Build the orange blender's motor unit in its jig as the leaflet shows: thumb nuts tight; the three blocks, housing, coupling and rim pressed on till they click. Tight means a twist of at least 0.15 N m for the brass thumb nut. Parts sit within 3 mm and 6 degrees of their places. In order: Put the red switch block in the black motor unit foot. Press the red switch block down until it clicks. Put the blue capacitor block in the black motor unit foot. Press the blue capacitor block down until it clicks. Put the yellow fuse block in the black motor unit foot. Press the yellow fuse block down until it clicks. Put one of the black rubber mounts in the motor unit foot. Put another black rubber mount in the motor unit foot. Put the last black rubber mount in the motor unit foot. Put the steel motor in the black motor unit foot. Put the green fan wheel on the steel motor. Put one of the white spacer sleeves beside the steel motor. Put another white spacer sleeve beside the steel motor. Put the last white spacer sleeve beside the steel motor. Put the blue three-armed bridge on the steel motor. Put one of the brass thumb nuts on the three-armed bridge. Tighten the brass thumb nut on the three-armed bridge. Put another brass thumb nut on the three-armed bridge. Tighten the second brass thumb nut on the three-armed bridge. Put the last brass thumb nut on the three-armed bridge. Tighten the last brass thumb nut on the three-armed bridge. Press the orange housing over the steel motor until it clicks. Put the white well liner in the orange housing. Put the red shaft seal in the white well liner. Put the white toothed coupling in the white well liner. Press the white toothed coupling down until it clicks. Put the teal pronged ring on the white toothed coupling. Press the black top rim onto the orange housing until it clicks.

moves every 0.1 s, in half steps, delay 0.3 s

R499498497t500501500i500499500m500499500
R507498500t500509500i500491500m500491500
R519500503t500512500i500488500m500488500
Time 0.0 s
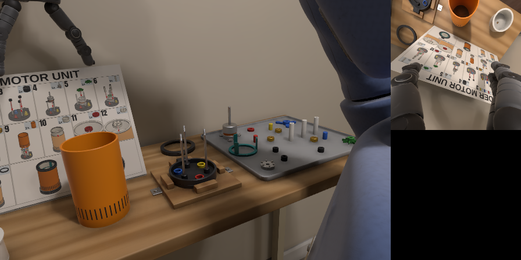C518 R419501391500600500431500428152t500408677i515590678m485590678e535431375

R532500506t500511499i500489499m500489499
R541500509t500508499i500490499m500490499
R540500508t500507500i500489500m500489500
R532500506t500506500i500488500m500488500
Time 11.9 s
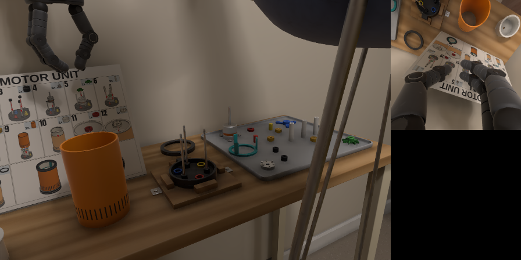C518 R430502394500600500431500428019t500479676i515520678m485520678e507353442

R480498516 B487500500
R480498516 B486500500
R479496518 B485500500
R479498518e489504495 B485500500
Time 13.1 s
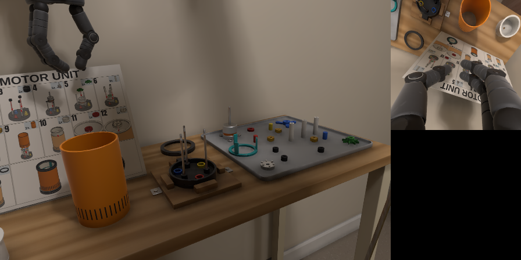C518 R430502394500600500431500428019t500479676i515520678m485520678e517356430

R487498509e491502492 B491500500
R491498506e491502492 B493500500
R492498505 B495500500
B497500500
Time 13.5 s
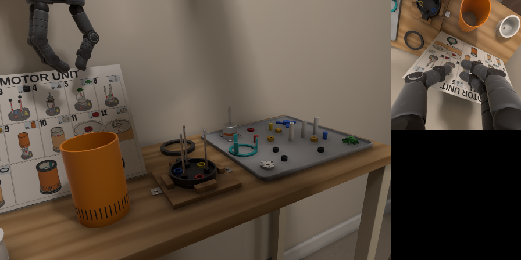C518 R430502394500600500431500428019t500479676i515520678m485520678e519357425

hold
hold
R499496497
hold
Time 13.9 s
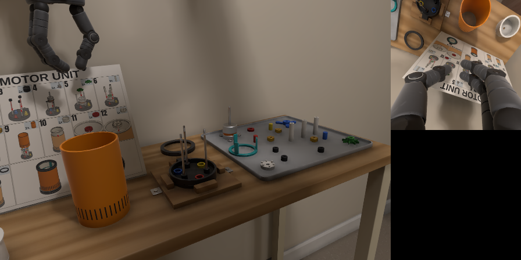C518 R430502394500600500431500428019t500479676i515520678m485520678e520357423

hold
hold
hold
E500502
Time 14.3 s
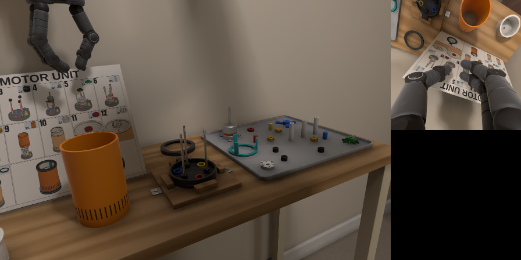C518 R430502394500600500431500428019t500479676i515520678m485520678e520357423

E503519
E508547
E512573
E513583
E511570
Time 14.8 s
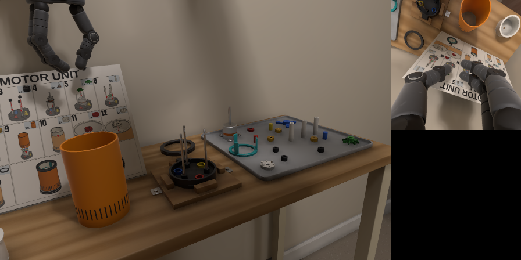C518 R430502394500600500431500428019t500479676i515520678m485520678e520357423

hold
hold
hold
hold
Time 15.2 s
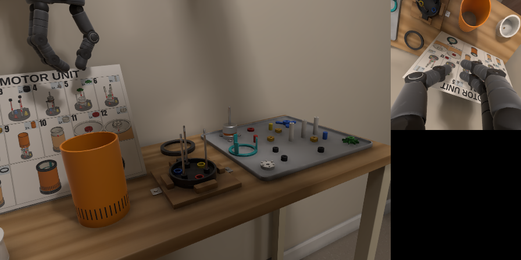C518 R430502394500600500431500428019t500479676i515520678m485520678e520357423

hold
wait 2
R516506502500502500500
R533514509500504500500e520530537
R554524517500508500500e537544559
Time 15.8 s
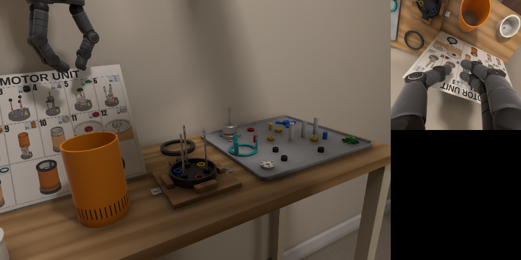C518 R430502394500600500431500428019t500479676i515520678m485520678e520357423

R570534523500510500500
R580538526500510500500
R586540525501512498500
R586540525501512498500e558544559
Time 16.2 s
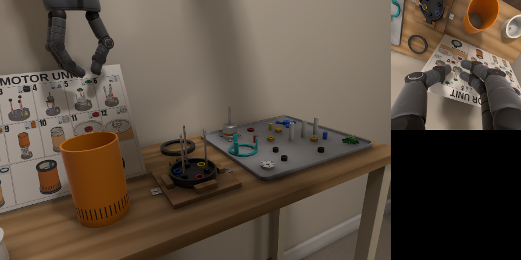C518 R439506397500600500428500431019t500479676i515520678m485520678e526361430

R587542526500512500500e568558566
R588544529500512500500
R587542530501512498500
R588540529500512497500
